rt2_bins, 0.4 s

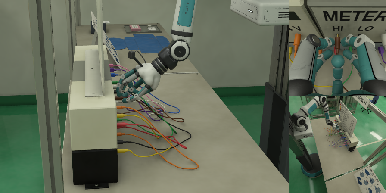R 638 219 175, 76 0 -64, -52 -59 -62, 28, tips 0 -24 147, 24 -7 146, 11 18 146, 13 -17 93, -20 -5 146. Base. Camera 755 1674 716, -12 -93 -35, -99 13 0

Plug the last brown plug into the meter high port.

0 128 128 128 128 128 128 219 128 128 128 128 128 128 124 122 126 128 128 128 135 130 126 128 128 128
